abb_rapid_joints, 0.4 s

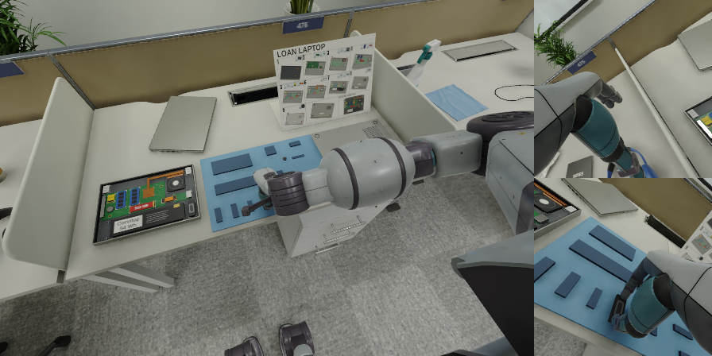R joints 77 51 -96 133 14 -81 92, 496 -108 789, -2 1 -100, 100 -1 -2, 18, tips 21 31 153, 23 84 154, 9 55 79. L joints 34 50 18 106 52 -88 2, 641 580 1021, 0 0 -100, -100 0 0, 119, tips 21 13 152, 30 -130 154, 6 -130 154. Torso joints 485. Base. Head -17 58. Camera 179 -20 1434, 51 -15 -85, -29 -96 0
T_ROB_R: MoveAbsJ [77.0,51.0,-95.7,132.8,14.3,-81.0,92.1], vmax, fine, tool0;
T_ROB_R: g_MoveTo 18.3;
T_ROB_R: Set_thumb [21.3,31.0,152.8];
T_ROB_R: Set_index [22.7,84.4,154.1];
T_ROB_R: Set_middle [8.9,55.0,79.5];
T_ROB_L: MoveAbsJ [34.0,50.2,17.5,106.3,52.3,-88.3,1.7], vmax, fine, tool0;
T_ROB_L: g_MoveTo 119.0;
T_ROB_L: Set_thumb [21.4,13.5,151.9];
T_ROB_L: Set_index [29.9,-129.6,153.6];
T_ROB_L: Set_middle [5.8,-130.1,154.5];
Set_torso [484.7];
Set_base [0.0,0.0,0.0];
Set_head [-16.6,57.8];

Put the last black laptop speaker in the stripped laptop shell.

T_ROB_R: MoveAbsJ [77.9,48.5,-94.0,133.8,16.7,-84.6,91.8], vmax, fine, tool0;
T_ROB_R: g_MoveTo 2.9;
T_ROB_R: Set_thumb [21.8,40.4,150.8];
T_ROB_R: Set_index [23.3,76.2,152.4];
T_ROB_R: Set_middle [8.9,55.0,79.4];
T_ROB_L: MoveAbsJ [34.0,50.1,17.5,106.1,52.3,-88.2,1.6], vmax, fine, tool0;
